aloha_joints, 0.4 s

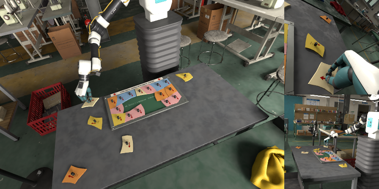R joints -13 58 76 34 -39 44, 351 -664 68, 0 -1 -100, 76 -65 0, 2, tips 15 32 125, 16 56 126, 7 43 68, -10 40 60, -21 40 55. Torso joints 445. Base. Camera 1087 -470 737, -68 15 -72, 34 93 -13
[-0.232, 1.005, 1.328, 0.592, -0.680, 0.772, 0.02, 0.015, 0.032, 0.125, 0.016, 0.056, 0.126, 0.007, 0.043, 0.068, -0.010, 0.040, 0.060, -0.021, 0.040, 0.055, 0.445, 0.000, 0.000, 0.000]

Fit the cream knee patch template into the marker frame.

[-0.239, 1.016, 1.337, 0.602, -0.682, 0.779, 0.00, 0.016, 0.040, 0.123, 0.018, 0.047, 0.124, 0.007, 0.044, 0.065, -0.010, 0.041, 0.059, -0.021, 0.040, 0.054, 0.445, 0.000, 0.000, 0.000]
